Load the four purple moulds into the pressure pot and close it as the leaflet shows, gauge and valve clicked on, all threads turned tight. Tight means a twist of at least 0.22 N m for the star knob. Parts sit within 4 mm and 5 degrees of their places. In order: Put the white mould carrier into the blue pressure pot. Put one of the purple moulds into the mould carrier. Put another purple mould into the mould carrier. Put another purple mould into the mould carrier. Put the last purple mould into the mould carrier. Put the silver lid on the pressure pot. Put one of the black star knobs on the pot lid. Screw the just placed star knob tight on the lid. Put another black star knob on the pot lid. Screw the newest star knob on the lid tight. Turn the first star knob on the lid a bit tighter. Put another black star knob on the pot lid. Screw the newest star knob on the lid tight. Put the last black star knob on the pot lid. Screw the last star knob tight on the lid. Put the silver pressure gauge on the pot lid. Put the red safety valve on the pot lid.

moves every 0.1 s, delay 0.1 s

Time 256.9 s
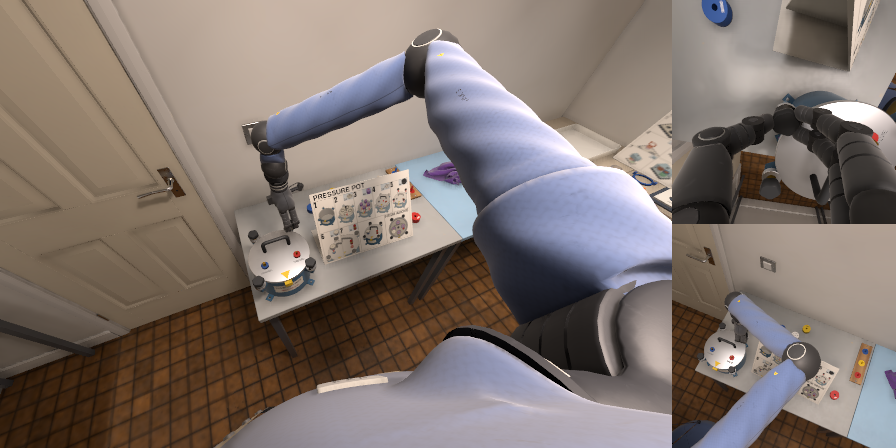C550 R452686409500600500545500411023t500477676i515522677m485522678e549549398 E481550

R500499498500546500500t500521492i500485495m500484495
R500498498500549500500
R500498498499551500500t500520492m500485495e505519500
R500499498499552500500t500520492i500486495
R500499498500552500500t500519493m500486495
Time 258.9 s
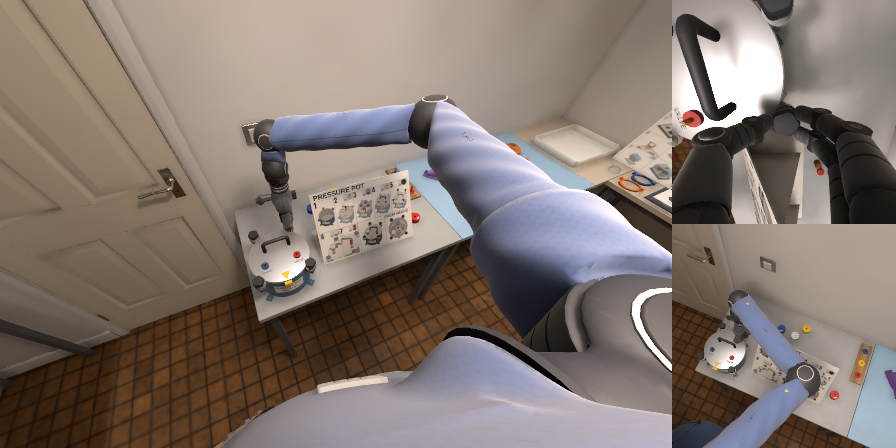C550 R453686408500600500473500596024t500476676i515522678m485522678e557577396 E481550

R499498499501500500500t500508497i500494498m500494498e499494501
Rt500499500i500500501m500501500e498490502
R499499499500499500500t500499500i500502500m500502500
R499499499500498500500t500498500i500503500m500503500
R500499499500495500500t500497500i500504500m500504500
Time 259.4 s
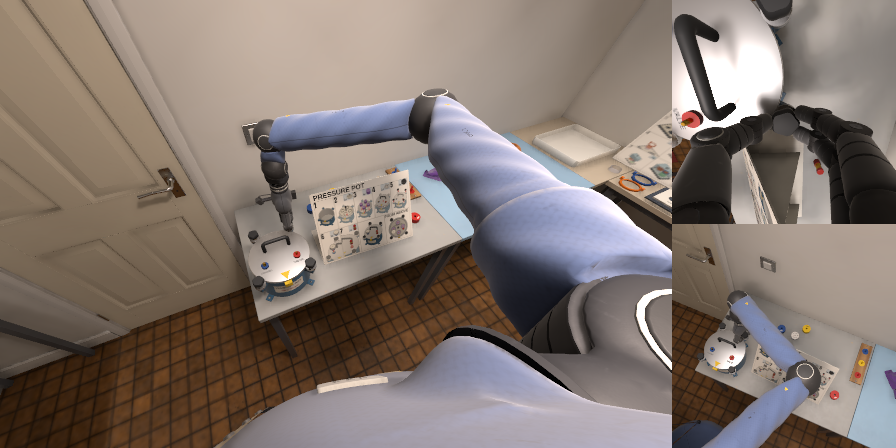C550 R453686408500600500473500596028t500474676i515524678m485524678e556574396 E481550

R500499499500490500500t500492500i500508500m500508500
R500499499500475500500t500492500i500507500
R500499499500460500500t500495500e496489502
R500498499501453499500t500499500
R500497499501451500500i500501500
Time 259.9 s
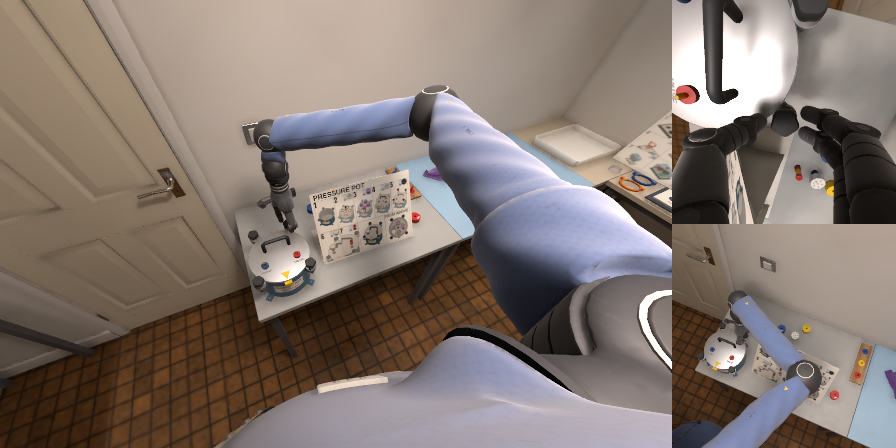C550 R453686408500600500434500575044t500465676i515532678m485532678e556570397 E481550

R500498498500451500500
R500499499500450500500e497487501
R499498500500449500500
R500499500501449499500
R499499499501449500500e495486501
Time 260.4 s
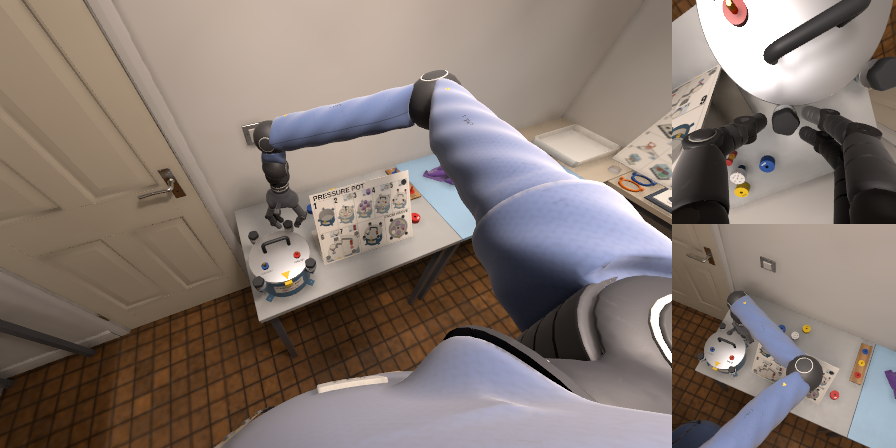C550 R453687409500600500400500494044t500466676i515532678m485532678e554564398 E481550

R498498499500449500500
R499498499500449500500e493482501
R499499499501449500500
R499498499501449500500
R499498499500449499500
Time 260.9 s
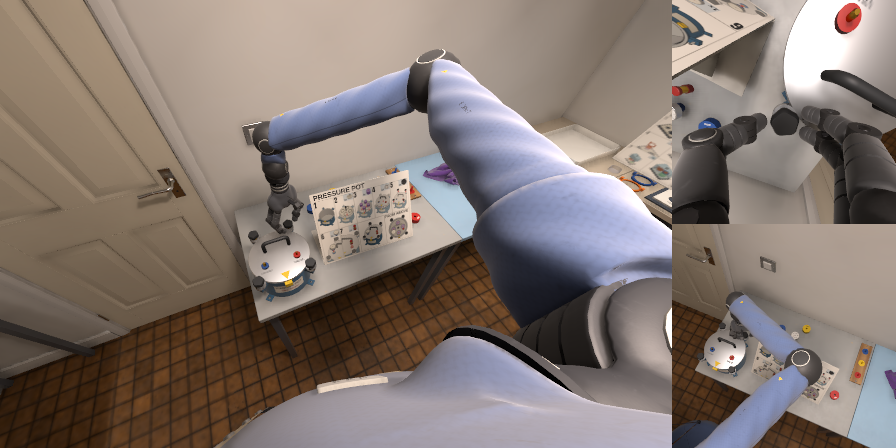C550 R453686409500600500439500421044t500466676i515532678m485532678e551555398 E481550

R499498499500449500500e489483499
R499498499500449500500
R499498499501449500500
R498498498501449500500e489483499
R499499498501449500500
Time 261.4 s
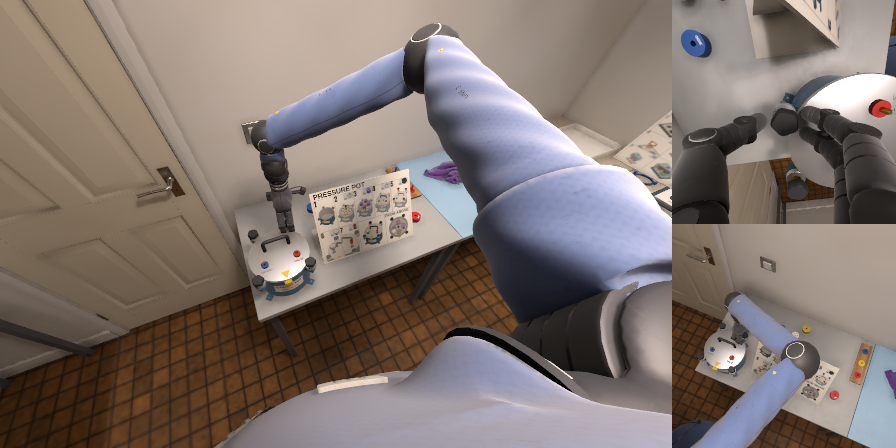C550 R452685409500600500527500404044t500466676i515532678m485532678e547545398 E481550

R499498498500449500500
R499499498500448500500e486481497
R499498498500447500500
R499498497501447500500
R499498498501447500500t500502500i500497500m500497500
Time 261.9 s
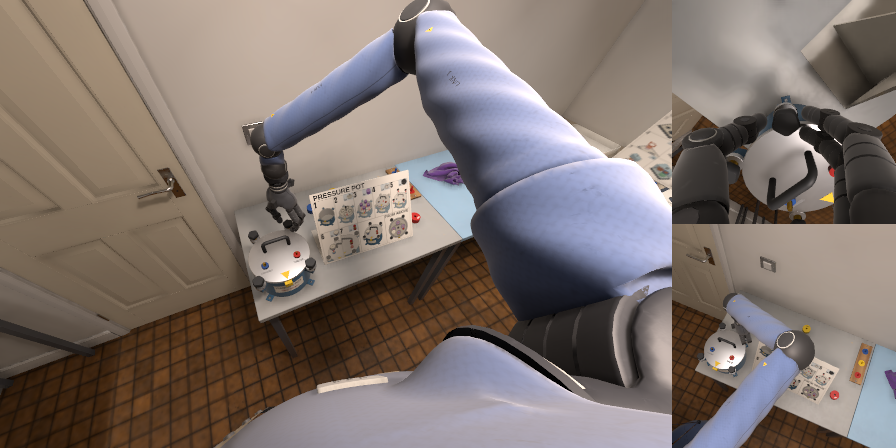C550 R452686408500600500597500476044t500466676i515532678m485532678e539533396 E481550

R499498498500446500500t500511500i500489500m500489500e483481495
R500499498500447500500t500505499i500496499m500496499
R500498498500463500500t500503500i500497500m500497500
R500498498500484500500t500504500m500495500e498501500
R500498499500498500500t500503500i500501500m500496500
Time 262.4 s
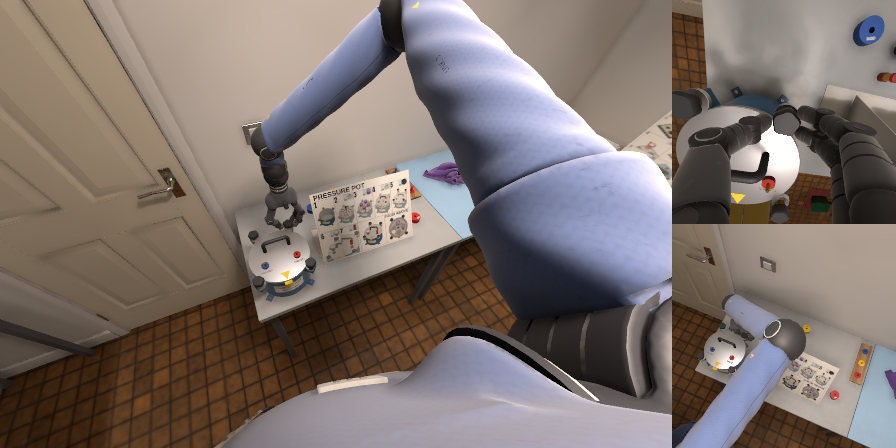C550 R452686408500600500585500553032t500472676i515527678m485526678e533525394 E481550

R500499499500504500500t500504500m500495500e506511503
R499499499500519500500t500507498i500493498m500494498e509515504
R499499499500538500500t500516494i500485496m500487496
R499499500500550500500t500525489i500479493m500480492
R499499500500552500500t500526488i500480493m500479492e512522504
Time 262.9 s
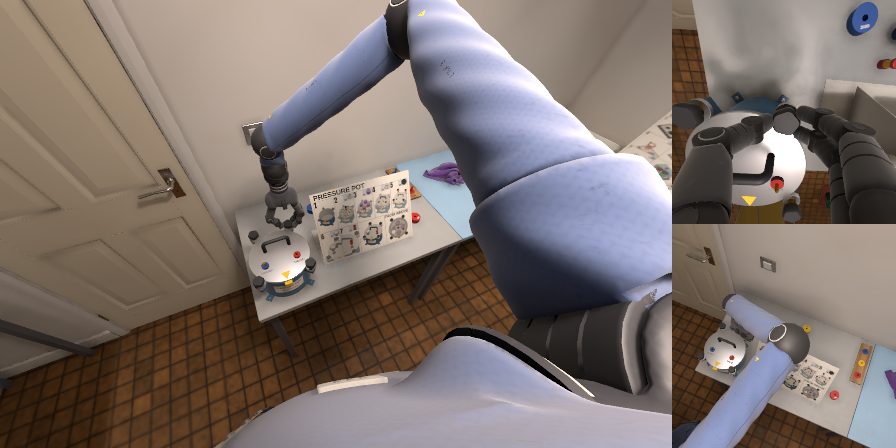C550 R452686408500600500595500530025t500476676i515524677m485523678e537530396 E481550

R500499500500552500500m500479492
R500498500500552500500t500525490i500481494m500480493
R500498499500552500500t500524490i500482494m500481493
R500498499500552500500e511521503
R500499499500551500500t500523490i500483494m500482493
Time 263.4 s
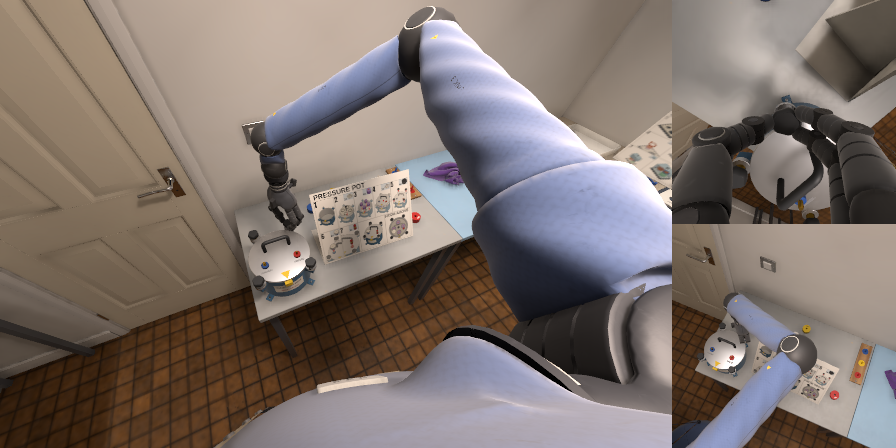C550 R452686409500600500580500440023t500477676i515523677m485522678e544540397 E481550

R500499499500551500500t500522491m500483494
R501498498500551500500i500484495e510521501
R501499498500552500500t500521491
R501499498500552500500e508520500
R500499498499552500500
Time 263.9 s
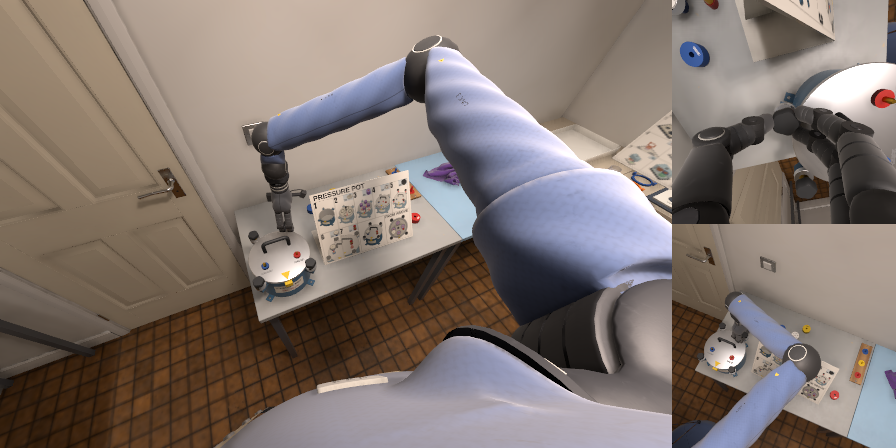C550 R453686409500600500498500400023t500477676i515523677m485522678e549551398 E481550

R500499498500551500500e507518499
R500499497500551500500
R500499497500551500500
R500499497500551500500e506517499
R499499497500551500500
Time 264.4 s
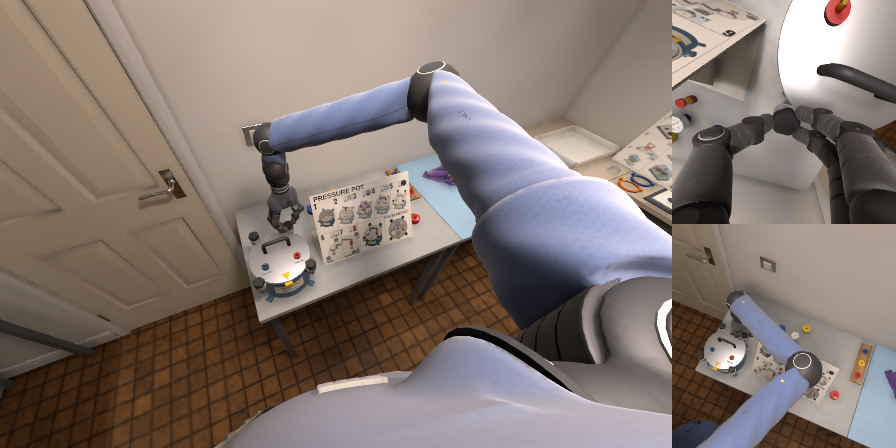C550 R453688409500600500418500443023t500477676i515523677m485522678e553562398 E481550

R499499497500550500500
R499499497500549500500e505516498
R498499497500549501500
R498499498500549500500e503515498
R498498498500549500500
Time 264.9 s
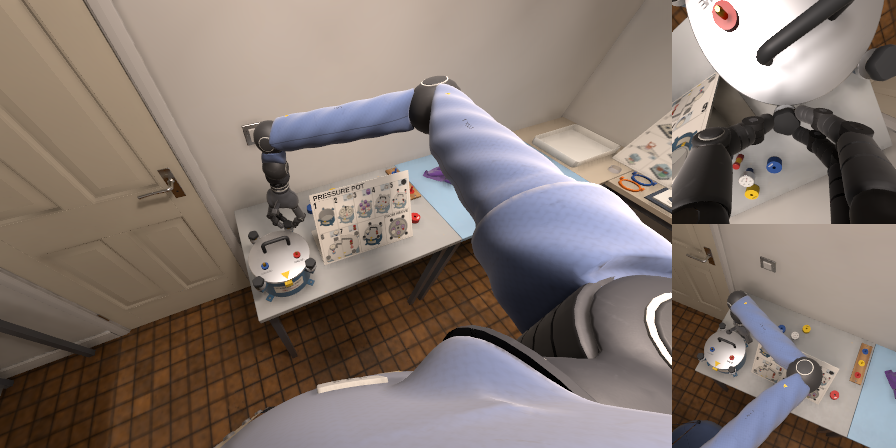C550 R453687408500600500405500530023t500477676i515523677m485522678e556569397 E481550

R498499498500549500500e501514498
R498499498500549500500
R498498499500546500500
R498499499500530501500e501507499
hold
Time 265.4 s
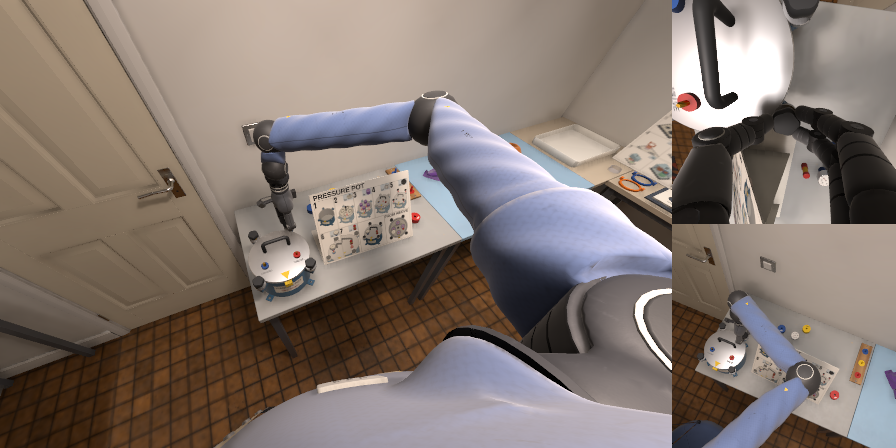C550 R453687408500600500469500595023t500477676i515523677m485522678e557576396 E481550

Rt500520492i500485495m500484494
hold
Rt500515494i500489496m500488496
R498498499500500500500t500505498i500496499m500496499
Rt500499500i500501500m500501500e498494501
Rt500498500i500502500m500502500
R499498499500497500500t500497500i500503500m500503500
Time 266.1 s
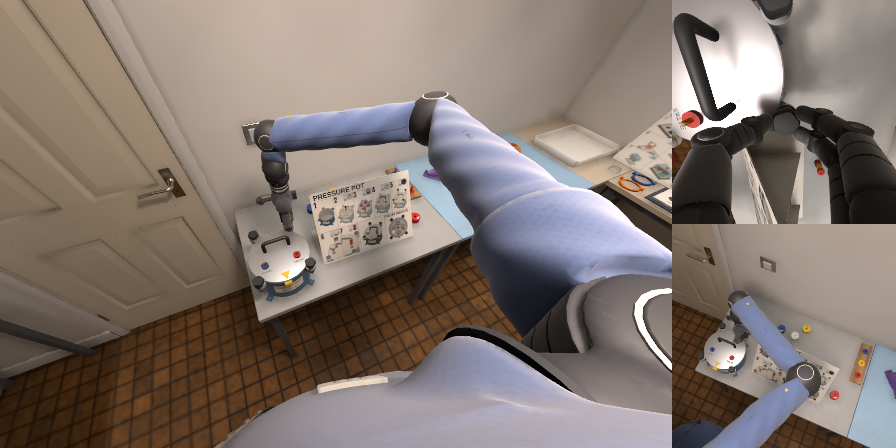C550 R453686408500600500473500596027t500474676i515524678m485523678e556574396 E481550

R499499499500495500500t500497500i500504500m500504500
R500499499500490500500t500492500i500507500m500509500
R500499499501475500500t500494500e498494501
R500499499501460500500m500505500
R500498499501452500500e497486502
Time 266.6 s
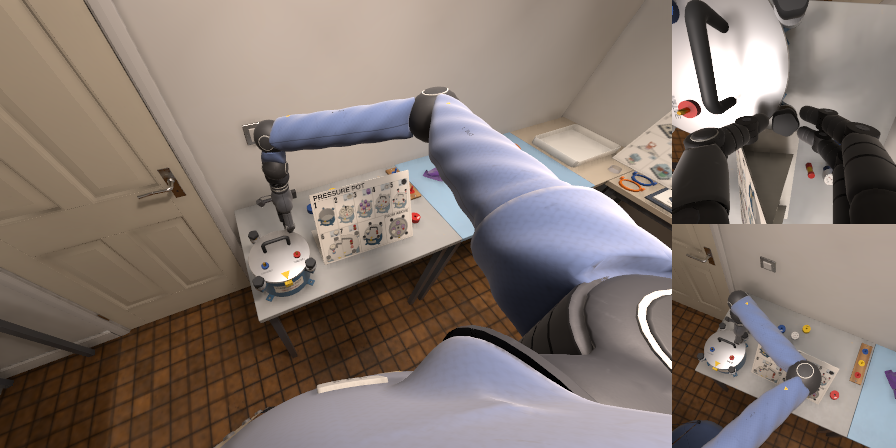C550 R453687408500600500455500590041t500467676i515531678m485531678e556573396 E481550

R500498499500450499500
R500498499500449499500
R499498499500449500500e497487501
R500499499500449500500
R499498500501449500500e495485501
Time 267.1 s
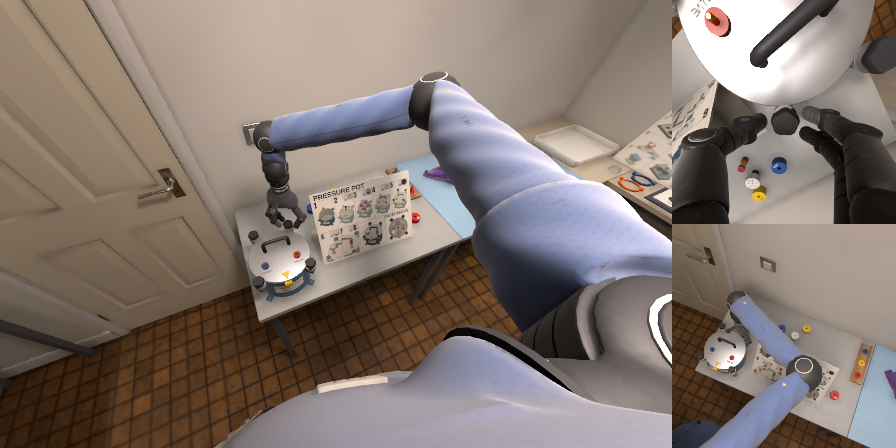C550 R453687408500600500401500511044t500466676i515532678m485533678e554564398 E481550

R499499500501449500500
R499498499500449500500e494482501
R499499499500449499500
R499497500501449500500
R498497500501449500500
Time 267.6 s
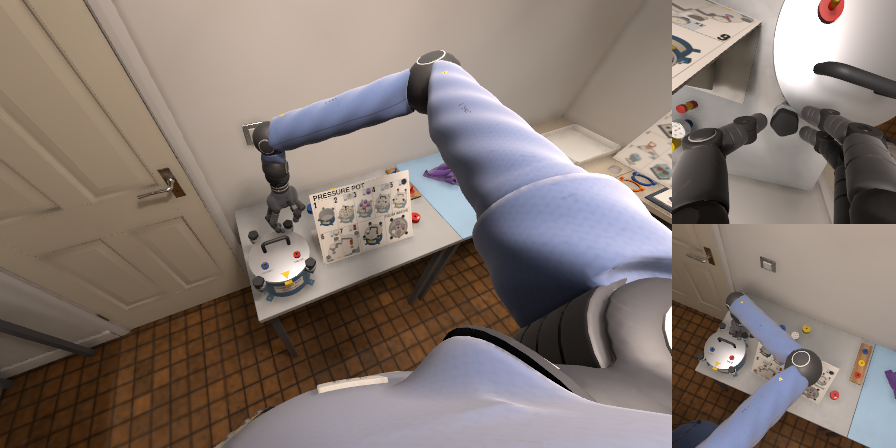C550 R453686409500600500433500426044t500466676i515532678m485533678e551554398 E481550

R499499499500449500500e491483500
R498499498500449500500
R499498498501449500500
R499499498501449500500
R499498498500449500500e486481498
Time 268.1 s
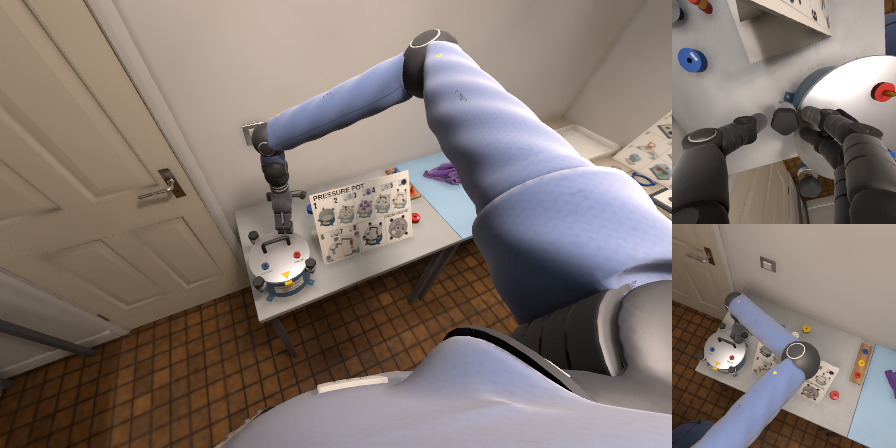C550 R453687409500600500520500402044t500466676i515532678m485533678e546545398 E481550

R499498498500449500500
R499498498501449500500
R499498498501448500500
R499498498500447500500e482480496
R499499498500446500500
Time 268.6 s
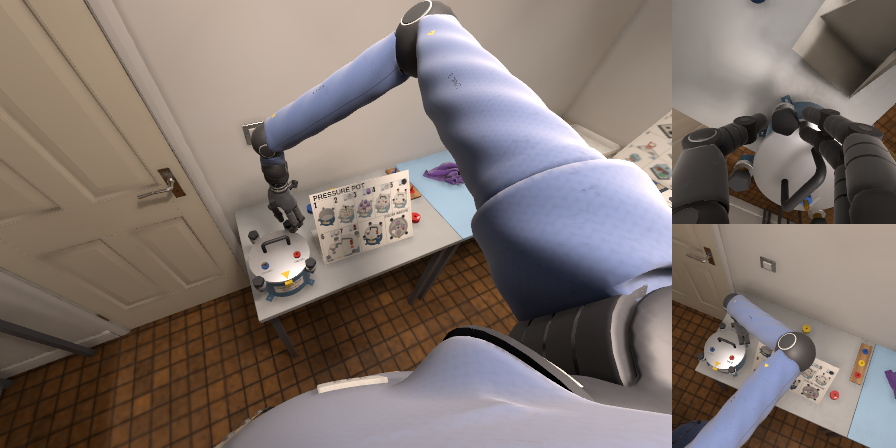C550 R452686409500600500591500459044t500466676i515532678m485533678e539533396 E481550

R499498498501446500500t500502501i500497501m500497500
R500498498501447500500t500511501i500489501m500488500
R500498498500449500500i500489500m500488500
R500499497500465500500t500503499i500497499m500498499
Rt500509496i500491497m500493497e499501500
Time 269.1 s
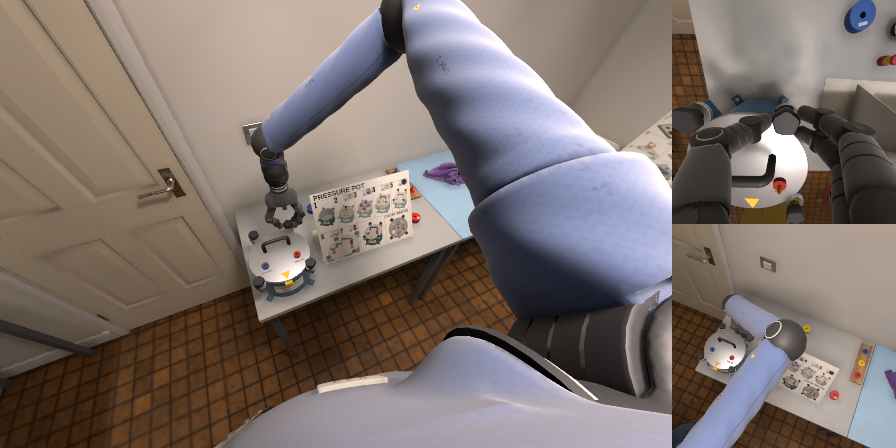C550 R452687408500600500586500550028t500474677i515525679m485524678e532524394 E481550

R499499499500499500500t500520491i500483493m500485494e506511503
R499499499500504500500t500528487i500476491m500477492e509514504
R499498499500520500500e511519505
R499498500500539500500t500523491i500480493m500481494
R499498500500550500500t500520492i500483494m500485495
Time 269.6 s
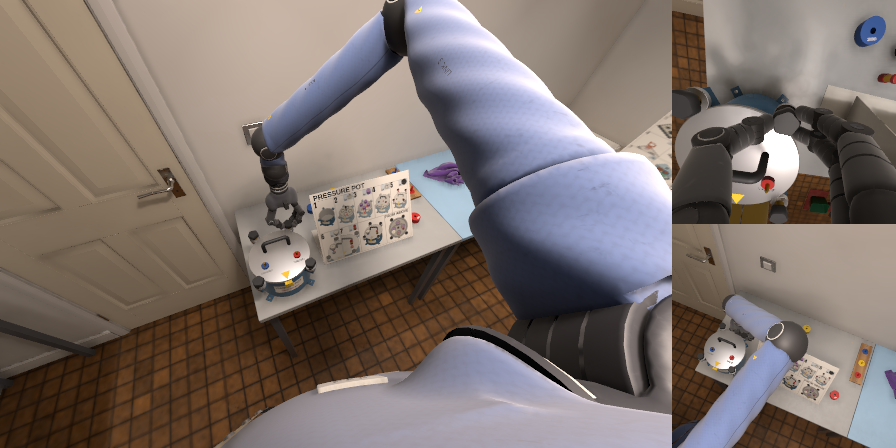C550 R452687408500600500593500537023t500477675i515523677m485522677e537531396 E481550

R499498500500552500500t500523491i500481494m500482494
R500498500500552500500t500526489i500478492m500480492e513523504
R500498500500553500500t500527488m500479492
R500498499500553500500i500477491e510520502
R500498499500553500500
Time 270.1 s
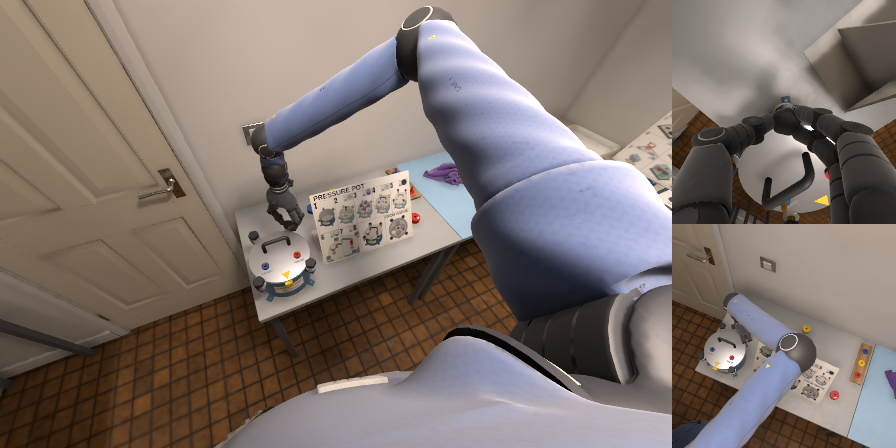C550 R452687409500600500589500454023t500477675i515523678m485522677e543541397 E481550

R501498499500552500500
R501498499500552500500
R501498498500550500500
R500498498500547500500e504512501
R500498498500545500500e501507501
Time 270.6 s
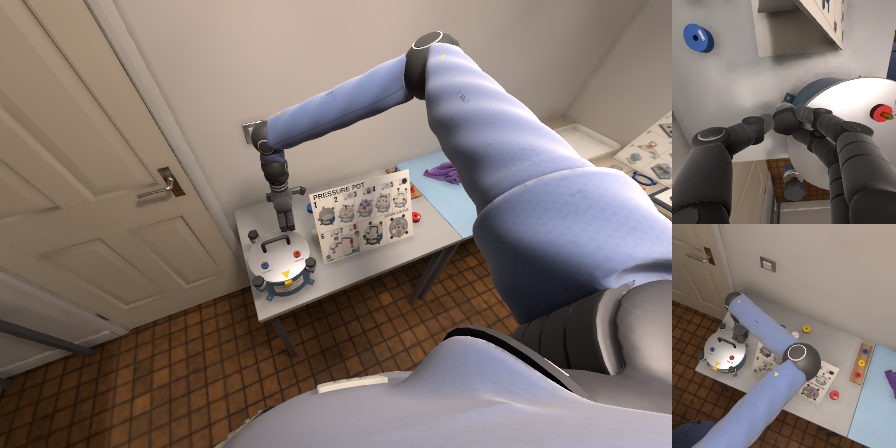C550 R453686409500600500506500400023t500477675i515523678m485522677e550551398 E481550

R500498498500547500500
R500498498499549500500e505517500
R500498498499550500500
R500498497500550500500
R500498497500550500500e507517499
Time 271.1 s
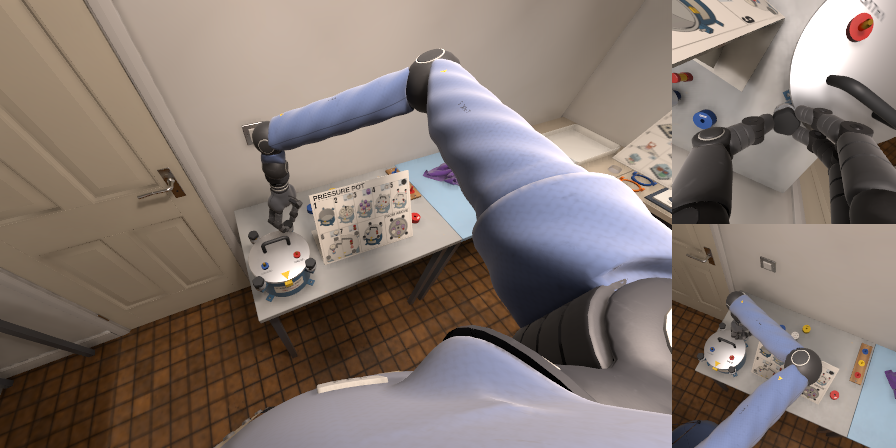C550 R453687409500600500433500425023t500477675i515523678m485522677e552557398 E481550

R499498497500550500500
R499498497500550500500
R499498497500550501500e503515499
R499498497500550501500
R498498498500549500500e503513498
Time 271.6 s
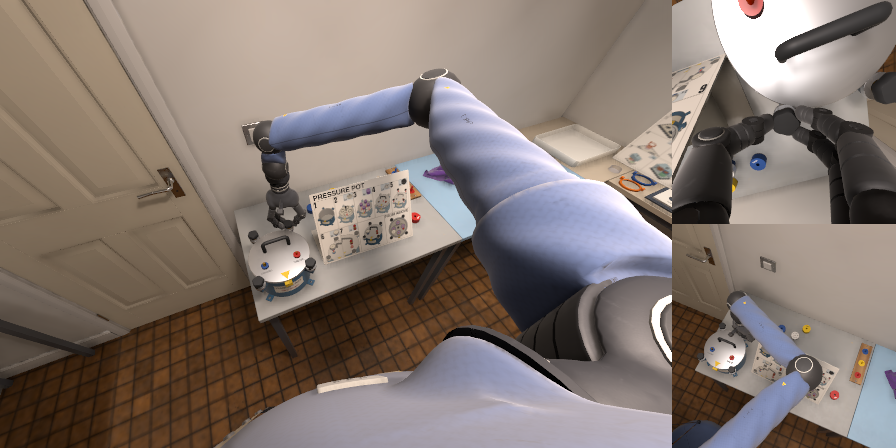C550 R453687408500600500400500508023t500477675i515523678m485522677e555565397 E481550

R498498498499544500500e498499500
R498498498500537500500e496487501
R498498498500531500500
R498498499500525501500e501502500
R498498499500516501500
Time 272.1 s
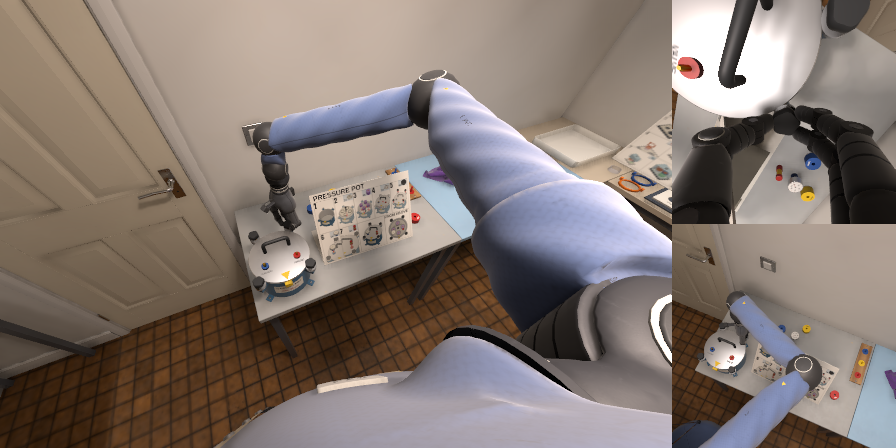C550 R453688408501600500432500573023t500477676i515523678m485522677e554566397 E481550

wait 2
Rt500522491i500482494m500482494
Rt500509497i500493498m500493498
Rt500499500i500501500m500501500
Rt500498500i500502500m500502500
Rt500498500i500503500m500503500
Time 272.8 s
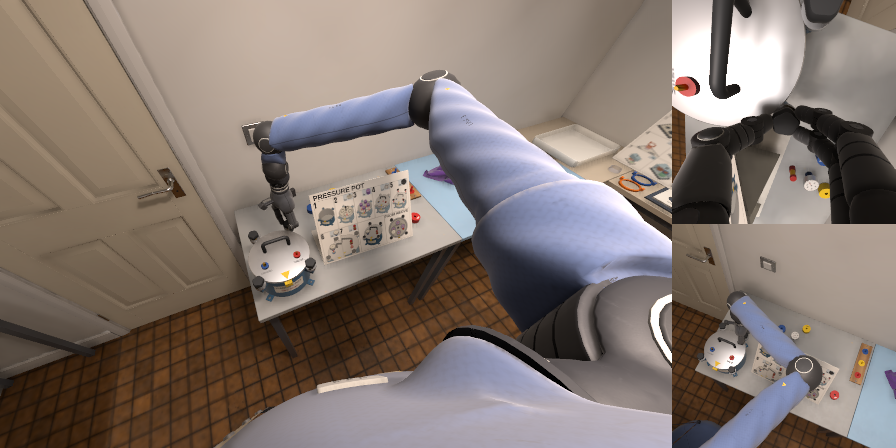C550 R453687408500600500442500581027t500474676i515523678m485524678e554565397 E481550

Rt500497500i500504500m500504500
Rt500493500i500508500m500507500
Rt500492500m500506500
Rt500495500m500505500
Rt500499500
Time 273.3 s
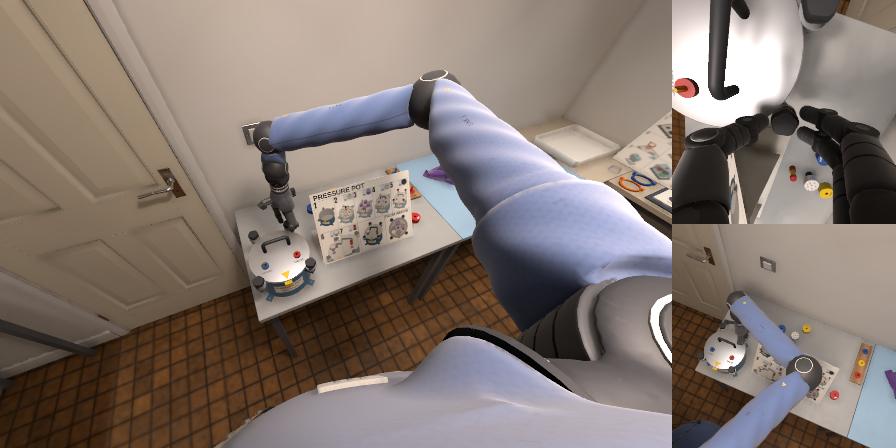C550 R453687408500600500443500582043t500466676i515532678m485531678e555565397 E481550

hold
hold
R500498498
hold
R499497499
R499491500e497490501
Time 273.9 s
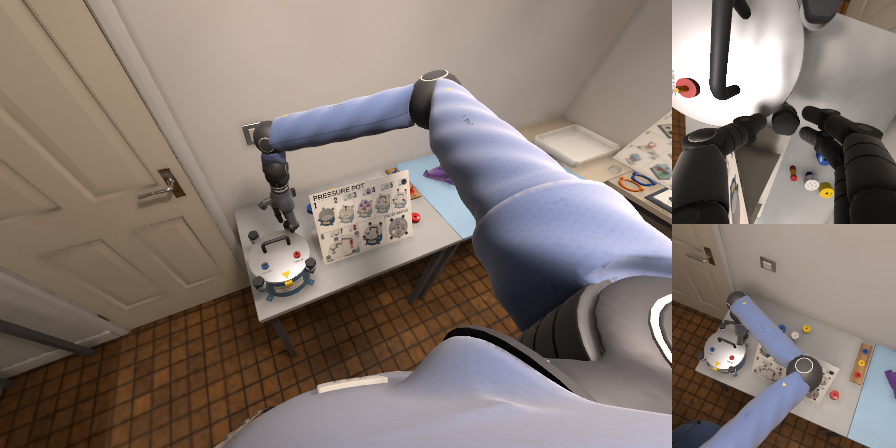C550 R453686408500600500443500582044t500466676i515533678m485533678e555565397 E481550

R498484503t500496500i500504500m500504500e494476502
R495480513501496500500t500488500i500512500m500512500e491475502
R492481524501489501500e492483501
R492487531502477502500
R494495533503466503500
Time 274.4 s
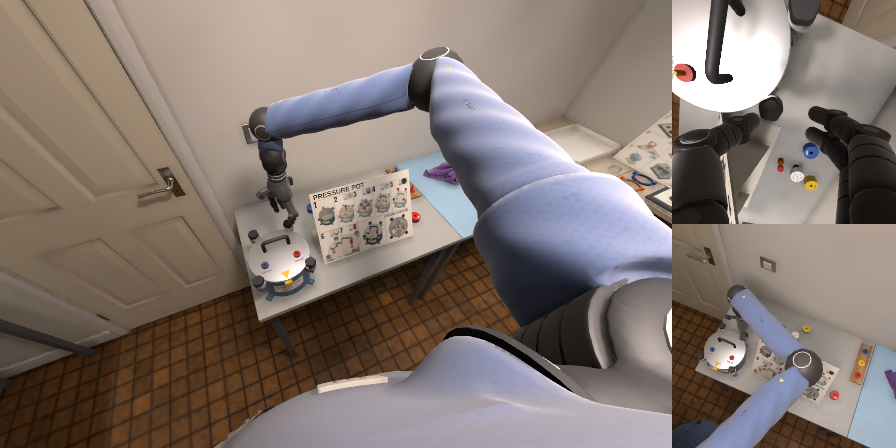C550 R450678418498600501429498571066t500455676i515543678m485543678e552554398 E481550

R498502529503459503500e498490501
R501503527503456502500e496488500
R504503524504455500500e494488500
R507506522504455499500e492489500
R510504521503455497500
